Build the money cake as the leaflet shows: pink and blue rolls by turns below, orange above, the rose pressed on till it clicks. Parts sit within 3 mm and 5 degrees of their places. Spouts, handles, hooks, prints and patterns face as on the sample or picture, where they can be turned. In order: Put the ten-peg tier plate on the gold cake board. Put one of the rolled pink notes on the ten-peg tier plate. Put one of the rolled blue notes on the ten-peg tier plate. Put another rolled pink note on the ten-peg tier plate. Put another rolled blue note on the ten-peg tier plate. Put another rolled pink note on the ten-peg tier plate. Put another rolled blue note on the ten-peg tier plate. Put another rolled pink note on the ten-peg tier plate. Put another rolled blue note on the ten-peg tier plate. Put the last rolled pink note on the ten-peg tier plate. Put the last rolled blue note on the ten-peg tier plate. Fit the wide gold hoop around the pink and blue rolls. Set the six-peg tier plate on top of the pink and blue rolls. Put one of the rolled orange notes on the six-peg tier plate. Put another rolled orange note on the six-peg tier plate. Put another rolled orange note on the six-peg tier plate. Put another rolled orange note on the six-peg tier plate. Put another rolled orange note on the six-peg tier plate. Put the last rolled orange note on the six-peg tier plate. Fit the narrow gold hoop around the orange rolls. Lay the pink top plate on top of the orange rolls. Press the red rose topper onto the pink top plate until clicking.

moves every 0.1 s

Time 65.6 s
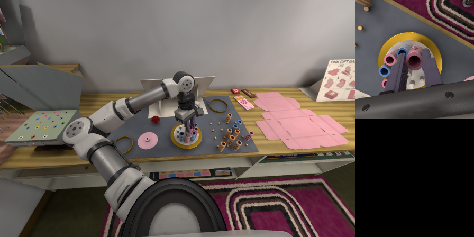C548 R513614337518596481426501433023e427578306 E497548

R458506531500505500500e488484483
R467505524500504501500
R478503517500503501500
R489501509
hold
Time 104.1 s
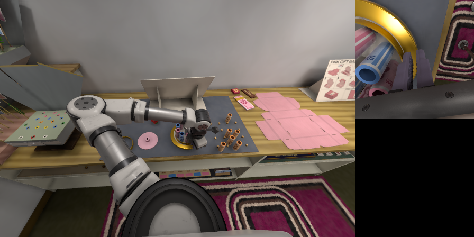C548 R521643330498600507536507407007e435562313 E497548

R498502506
R498501505
R499500503
hold
hold
hold
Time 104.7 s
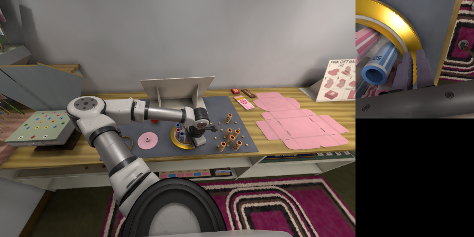C548 R520643332498600506536506407007e435563313 E497548

R500490500
R500480500
R500472500e496489494
R499469500
R496465502500499499500
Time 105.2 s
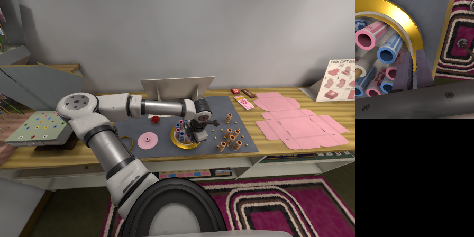C548 R520632332498600507536507407007e433559311 E497548

R491462505500498499537
R479464511501496498500
R467469518501494496500
R457479524502492495500
R453488526502491495500
